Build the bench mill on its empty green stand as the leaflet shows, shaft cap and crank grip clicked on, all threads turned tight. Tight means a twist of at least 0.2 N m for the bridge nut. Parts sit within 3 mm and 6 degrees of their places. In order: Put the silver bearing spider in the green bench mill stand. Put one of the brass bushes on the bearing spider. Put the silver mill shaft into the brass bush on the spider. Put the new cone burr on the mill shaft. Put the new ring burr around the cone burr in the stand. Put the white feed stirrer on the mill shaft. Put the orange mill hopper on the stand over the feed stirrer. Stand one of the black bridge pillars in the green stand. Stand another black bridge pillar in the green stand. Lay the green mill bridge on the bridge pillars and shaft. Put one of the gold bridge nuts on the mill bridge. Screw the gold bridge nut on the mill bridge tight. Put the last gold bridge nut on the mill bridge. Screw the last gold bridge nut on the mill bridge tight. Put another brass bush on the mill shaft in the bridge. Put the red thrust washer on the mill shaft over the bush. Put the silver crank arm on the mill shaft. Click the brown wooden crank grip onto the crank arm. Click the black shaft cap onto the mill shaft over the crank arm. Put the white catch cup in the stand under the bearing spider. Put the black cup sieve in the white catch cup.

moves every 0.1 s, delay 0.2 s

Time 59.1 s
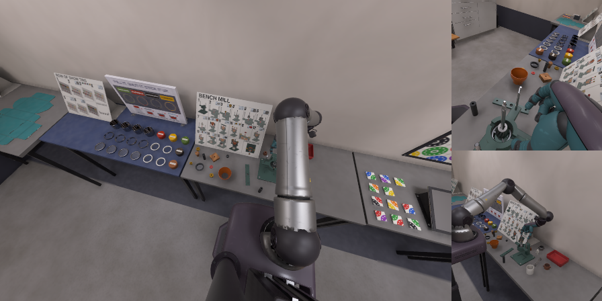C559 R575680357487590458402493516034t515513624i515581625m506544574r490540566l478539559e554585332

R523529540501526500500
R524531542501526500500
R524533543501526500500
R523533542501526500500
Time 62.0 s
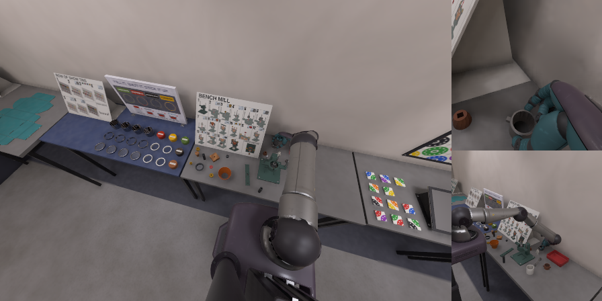C559 R590722398458590487456492589027t515518624i515575625m506544574r490540566l478539559e579625331

Rt500504499i500496499m500500499
Rt501510499i501492498m500500497r500500497l500500498
Rt501512499i501489498l501500497
Rm500500497r500500497
Rt501511498i501489498m500500497r500500497l501501498
Rm500500497l501500498
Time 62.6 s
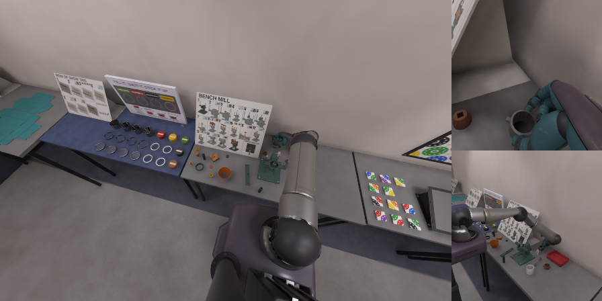C559 R590722398458590487456492589024t515519624i515573625m506544572r491540563l479539557e579625331

Rm500500497r500500497l500500498
hold
Rt500511498m500500497r499500497l500500498
hold
Rm500500497r500501498l500501498
R499499499
hold
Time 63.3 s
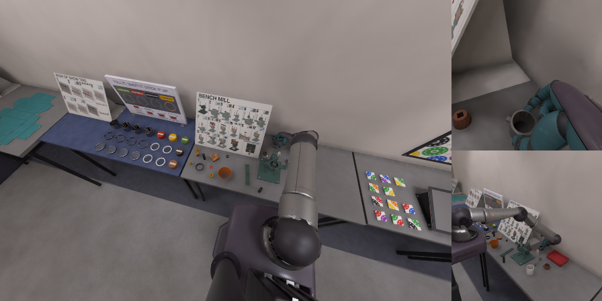C559 R590721398458590487456492589024t515519624i515573625m506544565r490540558l479540553e579625331

Rm500501499r499501499l500501499
hold
hold
R499489499500499500500r500502499
R499478497500497500500
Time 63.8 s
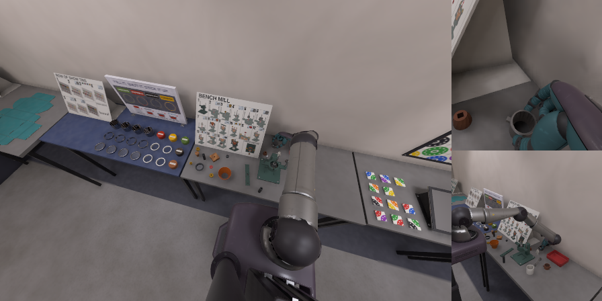C559 R590721398459590487456492589024t515519624i515573625m506545563r490541557l478541551e578625331

R496463491500494500500
R493453482500490500500
R489445475500486500500
R488441469500484500500
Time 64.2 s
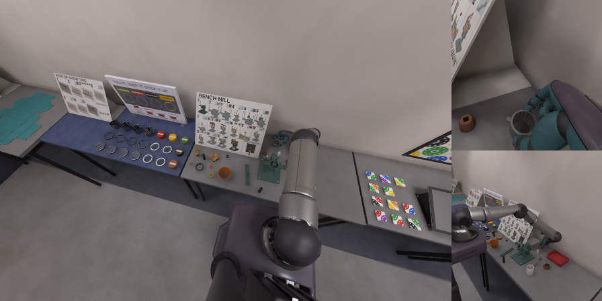C559 R589714396459590486452492587024t514519624i515573625m506545563r490543556l478541551e577620331

R486439465500483501500
R486439462500482501500
R484440460500482501500
R484442459499482500500
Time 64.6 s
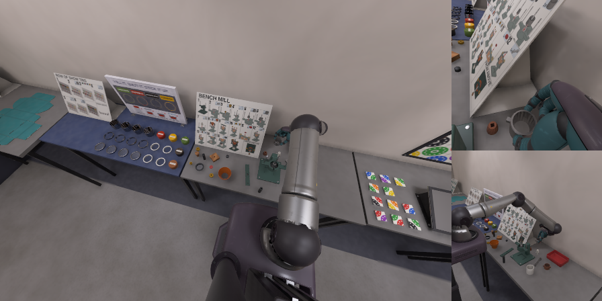C559 R586696387462590479438492578024t514519624i515573625m506545563r490543556l478541551e571603333

R484443457499481500500
R483445455499481500500e479454488
R483448452499480501500e479455485
R482452449499479501500
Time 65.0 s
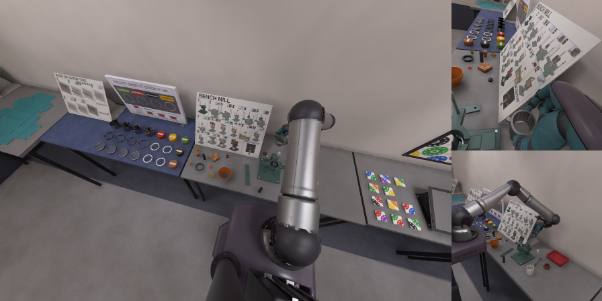C559 R581677373468590472423492564024t514519624i515573625m506545563r490543556l478541551e564586331

R482460446499478501500
R483470446499477500500
R486485454499478500500
R490499466499481500500
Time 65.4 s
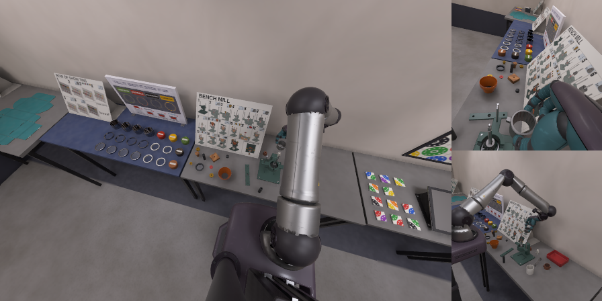C559 R575663357474590466411492545024t514519624i515573625m506545563r490543556l478541551e556571326

R495511480499487501500
R498521490499492501500
R500532496t502511498
R500541498
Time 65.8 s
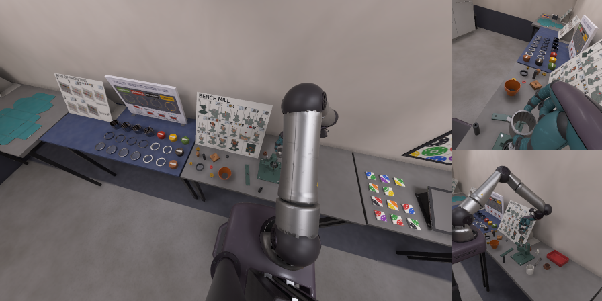C559 R572663346482590461404492527024t514519624i515573625m506545563r490543556l478541551e551566324

R500548498500499500500
R500550498
R501546499
R501538499
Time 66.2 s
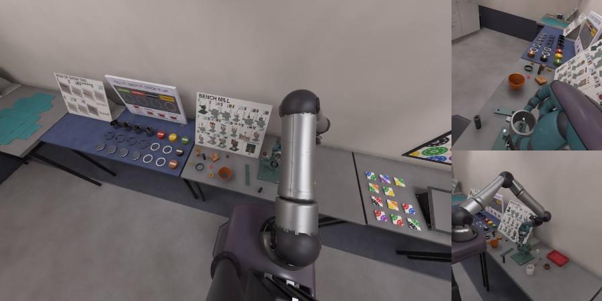C559 R572676346482590460403492524024t515519624i515573625m506545563r490543556l478541551e553574328

R500524499
hold
R500503498
hold
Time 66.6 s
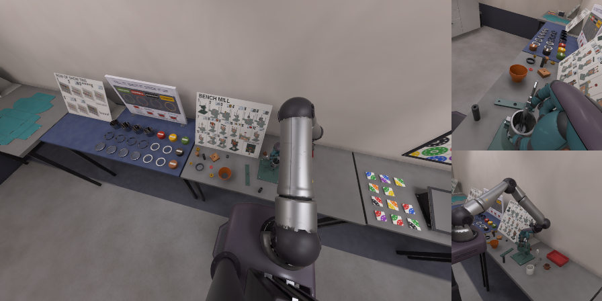C559 R572688346482590460403492524024t515519624i515573625m506545563r490543556l478541551e555584331

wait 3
R501500499
R501502499501500499500
R501503499
R500504499
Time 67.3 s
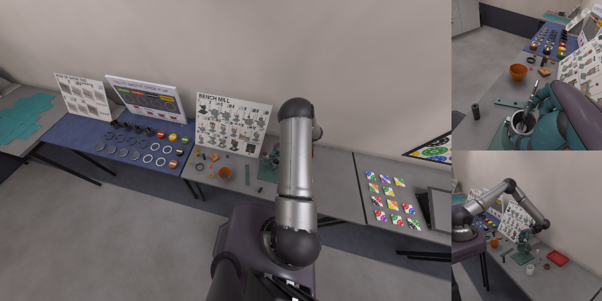C559 R572689346482590460403492524024t515519624i515573625m506545563r490543556l478541551e555584332

R500505499
R500505499
R500506499
R500506499
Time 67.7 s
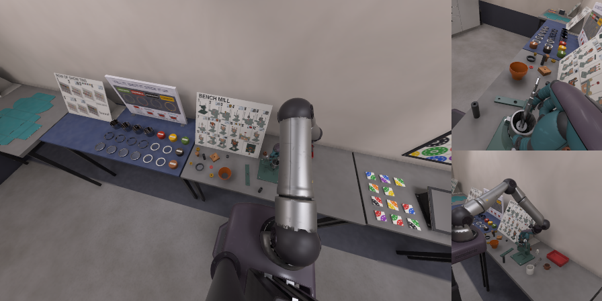C559 R572690346483590461403492524024t515519624i515573625m506545563r490543556l478541551e555585332

R500506499
R500506499
hold
hold
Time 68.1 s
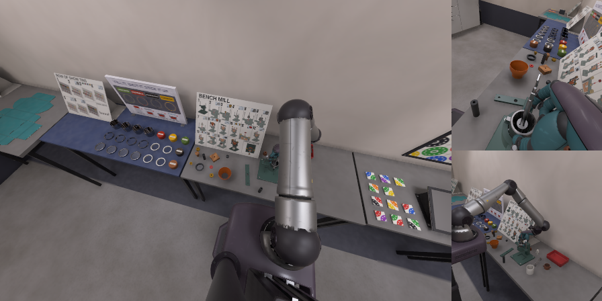C559 R572692346483590460403492524024t515519624i515573625m506545563r490543556l478541551e556586333

R501500499
hold
hold
Rt500505499i501494499
Rt499500500i500499500
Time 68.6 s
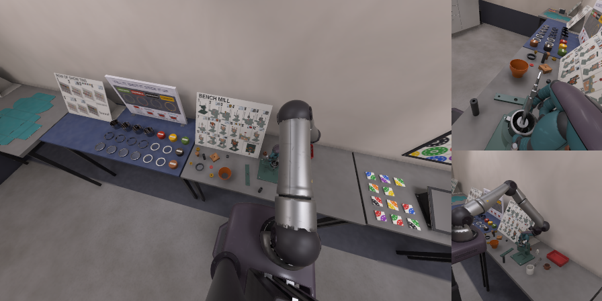C559 R572693346483590461403493524024t516520624i515573625m506545563r490543556l478541551e556587333

Rt500498500i500502500
Rt500496500i500503500
hold
R500500499
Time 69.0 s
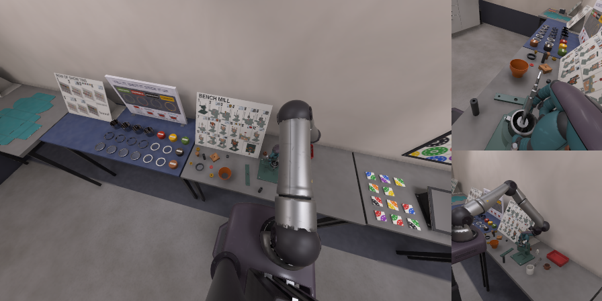C559 R572693346483590461403493524026t516519624i515575625m506545563r490543556l478541551e556587333

hold
Rt499497500
R501497500
R502490503
R504483506
R504478508t500500501i500501500m500499505r500498504l500499501
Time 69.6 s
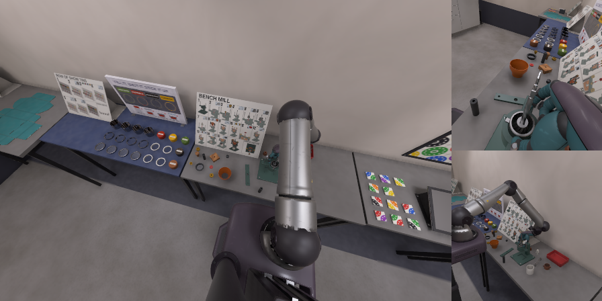C559 R572693346483590461403493524031t515515624i515577625m506545563r490543556l478541551e556587333

R504480507m500498507r500499503l501498505
R503487504t500501500i500501500m500499507r500498507l500499504
Rt500501500i500501500m500500506r500500504l500499503
Rr500500504l500500502
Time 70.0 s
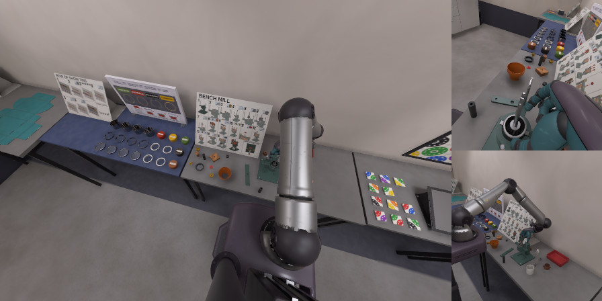C559 R574687349483590461403492524031t515514625i515577625m506543569r490542559l479540554e556584332

R500499499r500500502
R500499499m500500501r500500502l501500502
R500499499500501500500t500506500i500494500m500500501r500499502l501499503
R502497502500504500500t500503500i500497500
R505497506499508500500t500513498i501488498m500500498r500500499l501500500
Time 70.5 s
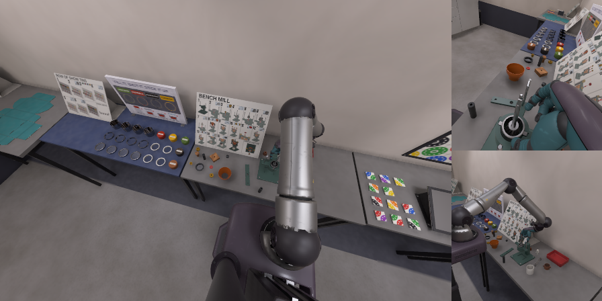C559 R574686349483590461403492524030t515515624i515578625m506543574r490541565l479539558e556584332

R513502519499513500500t500504500i500496500m500500501r500500501l500500501
R521510531499518500500t500503500i500497500m500500501r500500501
R529519542500520500500t499501501i499499501l500500501
R533526546500520500500t501508499i501493499m500500499r500500499l500500499
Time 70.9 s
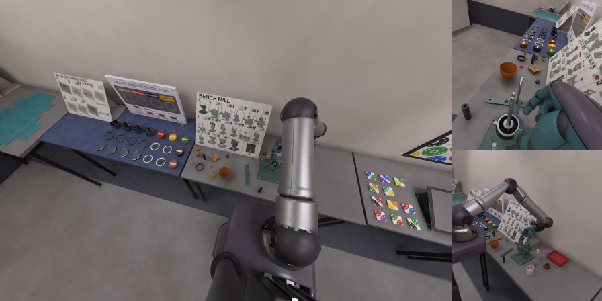C559 R576686353480590461406493533017t515524624i516569625m506543574r490540566l479539559e558584332

R534531547500519499500t502520494i503480494m500500497r500500497l500500497
R534536545500519499500t500504499i500496499m500501500r500500499l500501500
R533539541500520499500t499494502i498507502m500500501r500500501l500500501
R530540534500521500500
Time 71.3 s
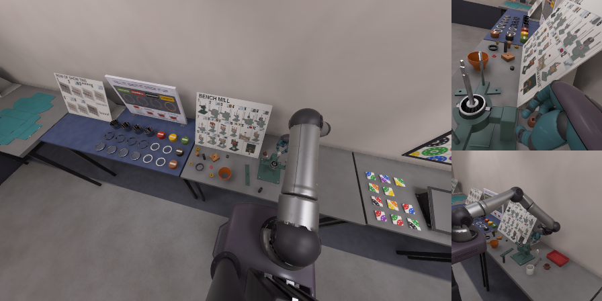C559 R586695368472590466416494553000t516537621i517556622m506543572r490540564l479539558e568596333

R521534523501519500500
R512525512501515500500t500498500
R505515505
hold
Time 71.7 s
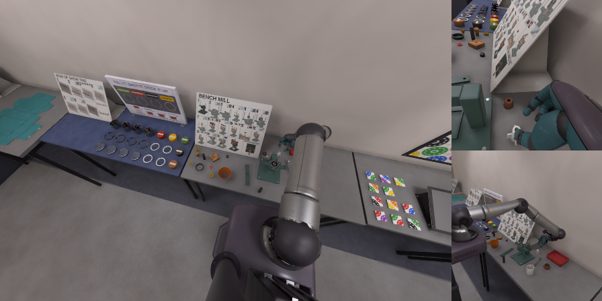C559 R595708379465589473430494571013t515527625i515567625m506543574r490540566l478539560e580613331

hold
hold
R500499499500501500500
hold
hold
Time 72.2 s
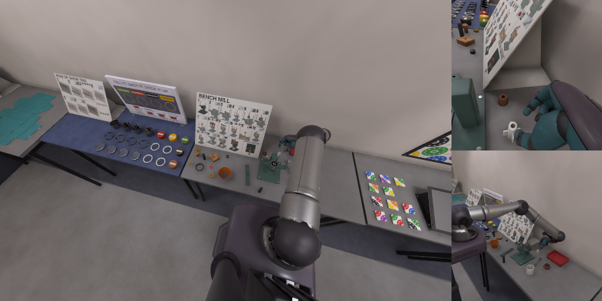C559 R595710380464590474433494574014t515527624i515567625m506543574r490540566l478539560e580614331

hold
R496507496
R493516494501499499500
R490523492
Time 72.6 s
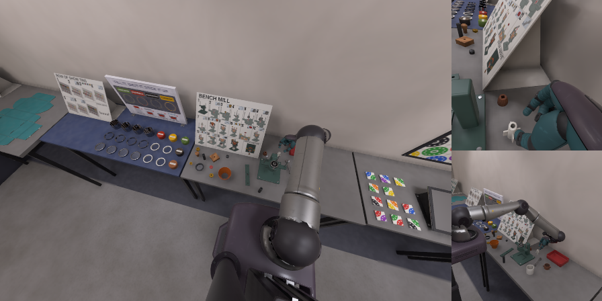C559 R595710380464590475433494574014t515527624i515567625m506543574r490540566l478539560e580613331

R490523492
R493516494
hold
R499502498
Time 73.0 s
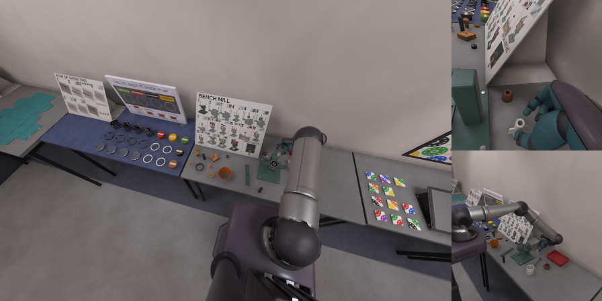C559 R592717378465590475433494574014t515527624i515567625m506543574r490540566l478539560e579617331

Rt500505500i500496500
hold
Rt500505500i500495500
Rt500504500i501495500
